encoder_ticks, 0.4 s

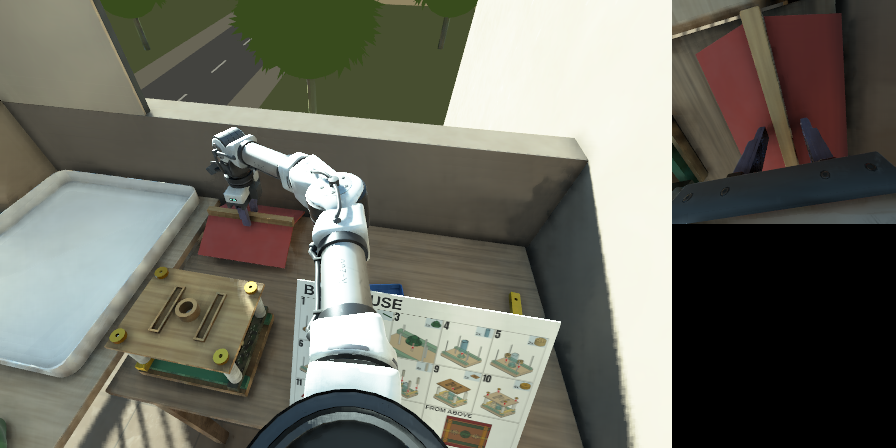R joints 0 87 -99 54 -87 81 -31, 839 298 102, 0 0 -100, 99 -10 0, 45. Torso joints 666. Base. Camera 249 7 718, 68 6 -73, 9 -100 0
2052,3035,923,2659,1058,2968,1697,45,666,0,0,2048

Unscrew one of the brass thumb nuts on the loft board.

2067,3074,938,2706,1075,2999,1783,42,666,0,0,2048
